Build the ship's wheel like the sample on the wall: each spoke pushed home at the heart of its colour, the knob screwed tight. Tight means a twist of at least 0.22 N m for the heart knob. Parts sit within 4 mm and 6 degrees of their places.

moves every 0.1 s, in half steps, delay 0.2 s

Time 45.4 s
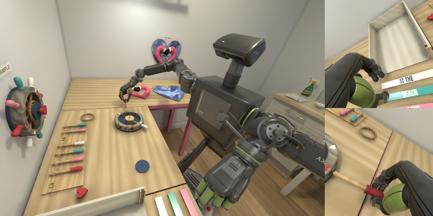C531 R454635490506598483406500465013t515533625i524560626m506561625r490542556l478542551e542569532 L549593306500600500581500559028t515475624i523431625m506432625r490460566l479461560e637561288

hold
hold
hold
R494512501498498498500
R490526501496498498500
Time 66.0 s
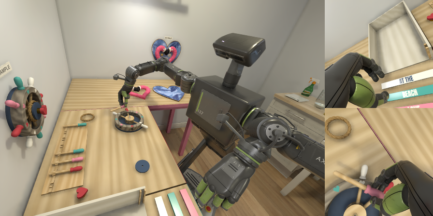C531 R461626459523588457432546558013t515532624i524560626m506561625r490543556l478542551e513569522 L549593306500600500581500559028t515475624i523431625m506432625r490460566l479461560e637561288

R586508585500476498500
R584522583500476498500e623488517
R573534572500478498500e604496507
R553542552500482500500
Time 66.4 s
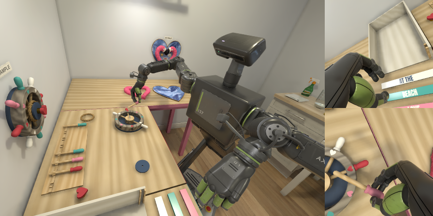C531 R480627479533585460425550544013t515532624i524560626m506561625r490543556l478542551e541566532 L549593306500600500581500559028t515475624i523431625m506432625r490460566l479461560e637561288

R531536531502488500500
R511518513
hold
hold
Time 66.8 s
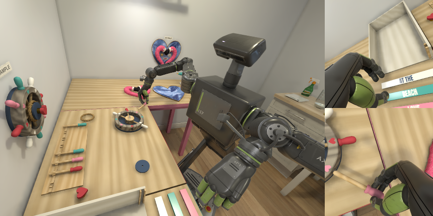C531 R490635489538585464421550535013t515532624i524560626m506561625r490543556l478542551e558565532 L549593306500600500581500559028t515475624i523431625m506432625r490460566l479461560e637561288

R500498498500500500500
hold
hold
hold
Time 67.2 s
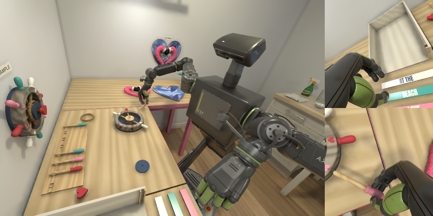C531 R490636489538585464421550535013t515532624i524560626m506561625r490543556l478542551e558565532 L549593306500600500581500559028t515475624i523431625m506432625r490460566l479461560e637561288

R498498498
R498498496
hold
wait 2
R500514502
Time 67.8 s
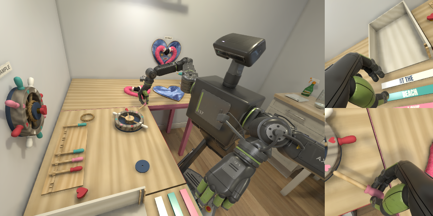C531 R490635489538585464421550535013t515532624i524560626m506561625r490543556l478542551e558565532 L549593306500600500581500559028t515475624i523431625m506432625r490460566l479461560e637561288

R502528502498502500500
R500530496
R495524489
R490512481
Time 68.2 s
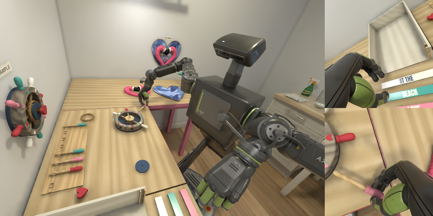C531 R491640489538585463421550535013t515532624i524560626m506561625r490543556l478542551e558565532 L549593306500600500581500559028t515475624i523431625m506432625r490460566l479461560e637561288

R489502473t501517495m500493498e478508502
R486498464e470512501
R480498456
R477500451
